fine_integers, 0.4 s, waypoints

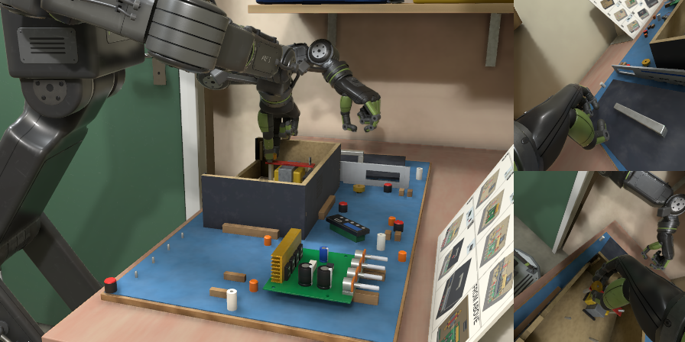R 388 21 90, -1 0 -100, 1 100 0, 15, tips 16 33 124, 24 63 126, 7 64 125, -10 41 59, -21 40 54. L 582 241 86, 13 -12 -98, -75 63 -17, 11, tips 18 -28 106, 18 -66 108, 6 -43 74, -10 -40 66, -22 -39 60. Base. Camera 500 -1087 390, -12 95 -29, 99 12 -1
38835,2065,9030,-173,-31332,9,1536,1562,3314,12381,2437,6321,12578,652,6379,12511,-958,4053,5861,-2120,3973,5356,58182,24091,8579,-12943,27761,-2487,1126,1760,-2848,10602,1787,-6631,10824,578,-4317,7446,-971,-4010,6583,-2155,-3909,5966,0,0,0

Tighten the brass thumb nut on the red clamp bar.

38840,2081,9027,-9624,-29800,5,84,1697,4690,11954,2227,5328,12274,591,5627,12221,-960,4153,5705,-2115,4063,5195,58200,24050,8579,-12939,27760,-2466,1139,1757,-2843,10602,1830,-6564,10814,577,-4324,7463,-973,-4019,6568,-2138,-3908,5969,1,-5,1
